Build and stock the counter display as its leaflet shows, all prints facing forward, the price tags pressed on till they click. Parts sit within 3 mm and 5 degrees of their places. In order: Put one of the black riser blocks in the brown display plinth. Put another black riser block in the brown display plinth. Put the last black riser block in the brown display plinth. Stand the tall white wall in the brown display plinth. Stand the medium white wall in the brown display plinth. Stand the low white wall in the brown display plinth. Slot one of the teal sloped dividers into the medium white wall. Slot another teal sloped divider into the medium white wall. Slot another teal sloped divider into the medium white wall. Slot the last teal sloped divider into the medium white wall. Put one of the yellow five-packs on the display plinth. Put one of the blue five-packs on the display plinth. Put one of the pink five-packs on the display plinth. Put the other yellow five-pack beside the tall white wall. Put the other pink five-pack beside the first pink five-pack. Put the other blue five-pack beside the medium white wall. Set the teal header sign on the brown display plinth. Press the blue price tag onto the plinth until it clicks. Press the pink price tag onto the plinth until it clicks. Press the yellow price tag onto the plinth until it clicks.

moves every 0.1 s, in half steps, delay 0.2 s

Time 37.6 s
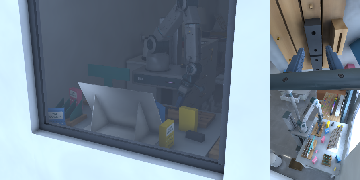C518 R563663705470594515453499412045e573527720

R523456386487518477500e442488492
R526482369483520474500e454512467
R528498363483520474500
R526498362483518476500
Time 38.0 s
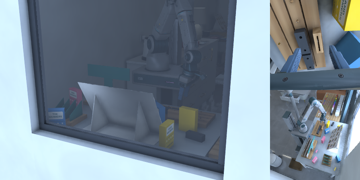C518 R567649687484598510444499417060e560517726

R521498363487512485500
R521500365491506492500
R522514370
R519534383
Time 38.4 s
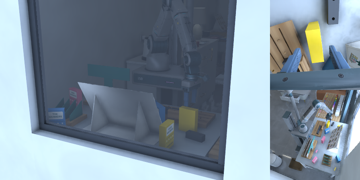C518 R572649658498600501436499424060e554524715

R511574423
R506608462
R503610488
R500586500
